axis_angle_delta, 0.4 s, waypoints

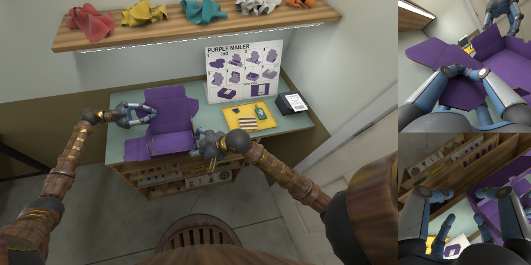R 486 -73 909, 41 34 -85, 80 31 51, 79, tips 0 -49 179, 49 0 179, 0 49 179, -50 0 179. L 663 143 975, 2 -100 -9, -98 -3 17, 0, tips 0 6 177, 12 4 180, 7 -11 178, -6 -9 174. Base. Head -7 57. Camera 104 -8 1644, 53 -7 -84, -13 -99 0

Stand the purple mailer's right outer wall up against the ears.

right position: 1.0 0.1 0.0; rotation: 0.52 -0.24 0.82 0.3; gripper: 8.0; thumb: 0.0 0.0 0.0; index: 0.1 0.0 0.0; middle: 0.1 0.1 0.0; ring: 0.0 0.0 0.0
left position: 0.0 -0.1 0.0; rotation: -0.46 -0.09 0.88 0.2; gripper: 0.0; thumb: 0.0 -2.6 -1.9; index: -4.2 -0.4 -3.5; middle: -0.7 3.9 -3.2; ring: 3.0 0.9 -2.6
base: 0.0 0.0 0.0
